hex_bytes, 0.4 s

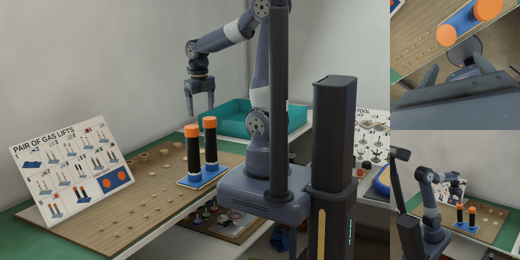R -4 451 1599, 0 100 1, 78 0 63, 85. Base. Camera 1589, -2 31 95, 100 6 0

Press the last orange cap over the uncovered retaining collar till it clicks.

744820777800800800394800800800
